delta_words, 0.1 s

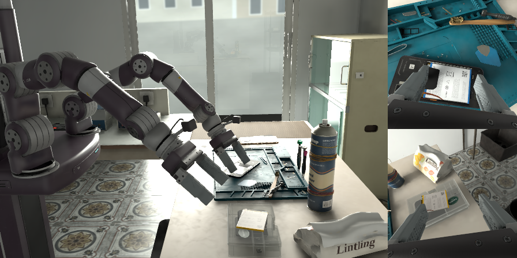R 33 352 731, 72 63 -30, -38 0 -92, 94. L 139 468 1150, 52 77 -37, -58 0 -81, 84. Camera 496, -1 28 96, 100 4 0

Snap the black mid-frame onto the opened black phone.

R right 1 L right 14 up 6 away 18 tipaway 0 open 1
